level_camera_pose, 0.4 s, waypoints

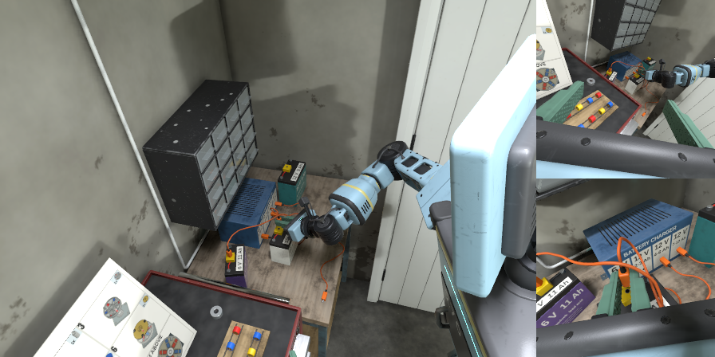R -37 916 819, -69 41 59, 65 1 76, 13. L -71 663 248, -18 28 94, 97 -12 22, 110. Base. Camera 1077, -6 66 75, 100 9 0
R491729455431541559565501576013 L482666312482528594597488522110 B500500500

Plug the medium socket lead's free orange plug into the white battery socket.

R490731454431541559565501576000
